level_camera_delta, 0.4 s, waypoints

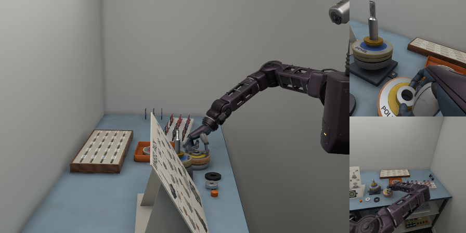R 87 550 1492, 1 89 -46, -100 0 -1, 19, tips 14 17 91, 14 60 91, 5 37 55, -8 34 50, -18 33 45. Base. Camera 1492, 0 26 96, 100 -2 0

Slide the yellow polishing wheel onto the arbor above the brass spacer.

R499437500500500500485t501514495i503486494m500501498r500501498l500501498 B500500500
